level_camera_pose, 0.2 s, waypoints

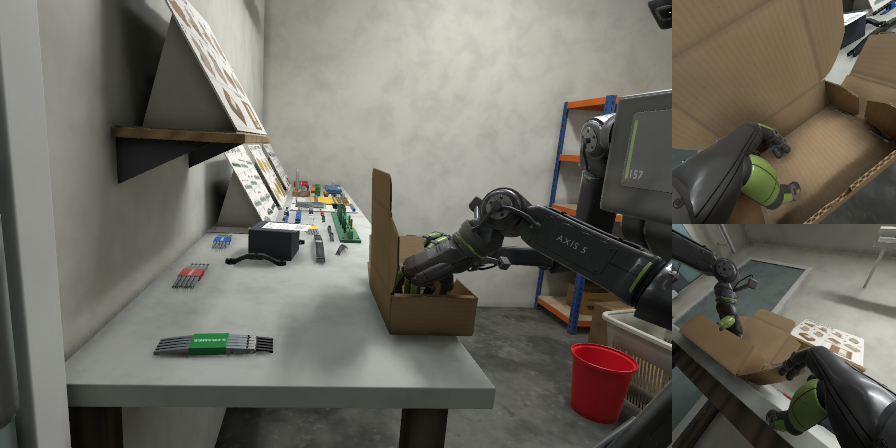R 221 268 932, -69 46 -55, -36 -89 -30, 51, tips 15 13 125, 23 79 125, 6 80 126, -10 41 66, -22 39 60. L 160 275 692, -1 98 20, 100 3 -9, 43, tips 15 -18 125, 24 -76 126, 6 -76 125, -10 -40 66, -21 -39 59. Base. Camera 1144, 1 19 98, 100 -5 0
R555567483431546445464411470051t500500500i500500500m500500500r500500500l500500500 L540569423499598520600503491043t500500500i500500500m500500500r500500500l500500500 B500500500

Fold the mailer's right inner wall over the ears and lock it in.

R555562479431548445463412470053i500501500m500501500 L541573423500598520600501490050t501502501i500501499m500490503r500500501 B500500499
